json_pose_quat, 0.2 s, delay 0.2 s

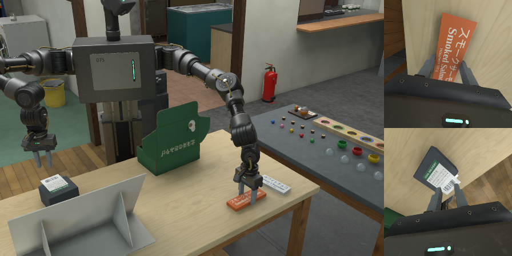R 446 -299 170, 0 0 -100, -9 -100 0, 30. L 609 483 22, 0 0 -100, -90 -43 0, 57. Base. Camera 1727 40 916, -88 17 -44, 19 98 0
{"right": {"position": [0.446, -0.299, 0.170], "rotation": [0.001, -0.999, 0.043, 0.002], "gripper": 0.030}, "left": {"position": [0.609, 0.483, 0.022], "rotation": [0.002, -0.846, 0.533, 0.001], "gripper": 0.057}, "base": [0.000, 0.000, 0.000]}

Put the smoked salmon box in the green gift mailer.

{"right": {"position": [0.445, -0.300, 0.171]}, "left": {"position": [0.608, 0.482, 0.088], "gripper": 0.054}}
